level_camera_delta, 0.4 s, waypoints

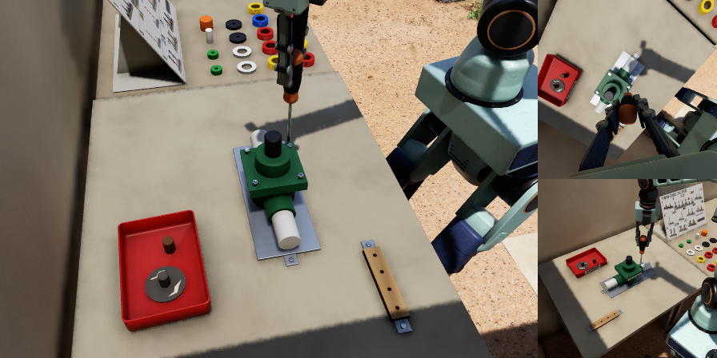R 39 443 659, -1 100 1, 46 0 89, 30. Base. Camera 717, 0 74 67, 100 -1 0

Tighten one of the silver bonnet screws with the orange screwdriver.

R501499496500396499470
